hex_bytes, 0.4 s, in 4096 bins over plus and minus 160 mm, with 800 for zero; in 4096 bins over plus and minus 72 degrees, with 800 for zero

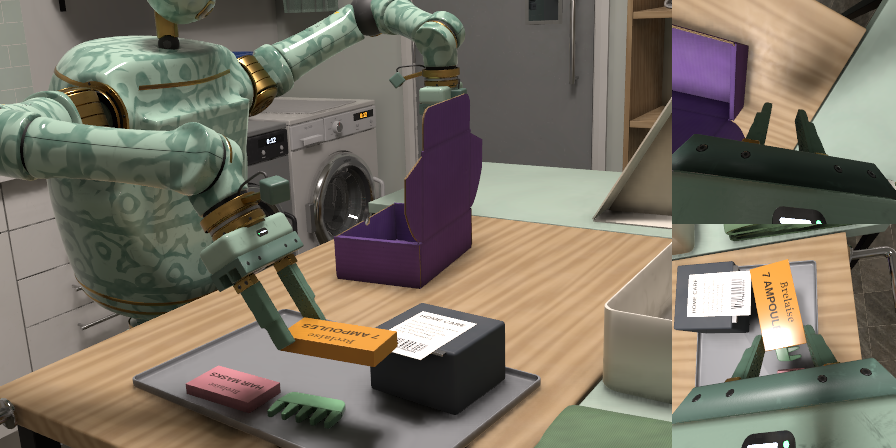R -63 347 854, 47 84 -29, -50 -2 -87, 54. L 186 299 1581, 0 100 -1, 47 1 88, 34. Base. Camera 459, -2 26 96, 100 6 0

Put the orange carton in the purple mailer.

5923A85988107DD7FC8C0800800800800800800B13800800800
